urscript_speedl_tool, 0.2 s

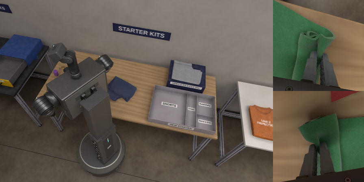R -632 1645 1249, -23 97 5, 95 23 -19, 7. L -677 1646 1085, -23 97 4, -95 -23 19, 8. Base. Camera 1681, 4 81 58, 100 -5 0

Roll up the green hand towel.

speedl(in_tool([-0.004, 0.026, -0.022, 0.66, -0.02, 0.01]), a=5) # right
rq_move(244) # right
speedl(in_tool([0.002, -0.029, -0.022, -0.66, 0.00, -0.01]), a=5) # left
rq_move(246) # left
set_base([0.000, 0.000, 0.00])
